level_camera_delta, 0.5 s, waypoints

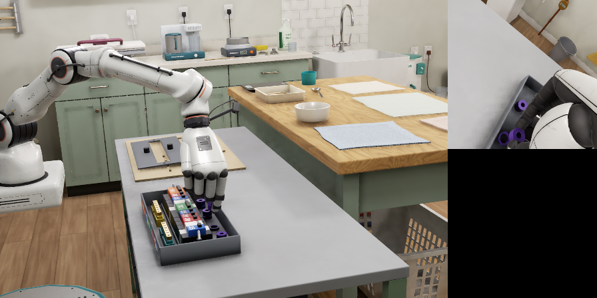R -54 523 1347, -6 97 22, 25 22 -94, 7, tips 22 46 176, 23 85 178, 10 64 89, -14 60 80, -31 59 72. Base. Camera 605, -1 27 96, 100 5 0

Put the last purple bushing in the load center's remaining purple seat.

R501534500499500499493t503514496i502487496m500499500r500500500l501500501 B500500500
